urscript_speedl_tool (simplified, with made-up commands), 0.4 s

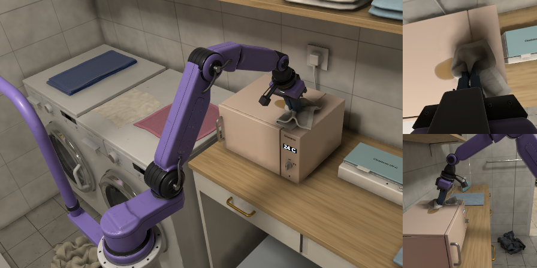R 212 696 1056, 29 91 29, 71 0 -71, 9. Camera 1759, -7 59 81, 99 12 0

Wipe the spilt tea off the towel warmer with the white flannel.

speedl(in_tool([0.055, -0.096, 0.025, 0.00, 0.00, 0.00]), a=5)
rq_move(240)
